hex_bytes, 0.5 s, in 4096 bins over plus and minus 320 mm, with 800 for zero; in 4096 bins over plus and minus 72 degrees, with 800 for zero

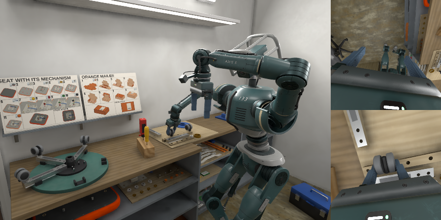R 47 562 1483, -18 95 24, 79 0 61, 48. L 140 206 782, 0 100 0, -26 0 96, 110. Base. Camera 1408, 0 25 97, 100 -1 0

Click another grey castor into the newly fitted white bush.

8537FB74B800800800A86800800800800800800000800800800
